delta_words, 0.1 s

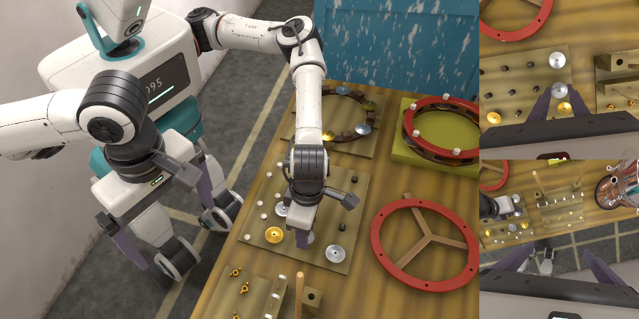R -157 502 287, 0 100 0, -69 0 -72, 128. L 68 768 408, 1 100 0, -38 0 -93, 43. Base. Camera 820, -8 76 64, 99 11 0

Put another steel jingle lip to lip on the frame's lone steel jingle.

R right 0 L right 10 up 17 away 30 tipaway 0 close 3 B500500500
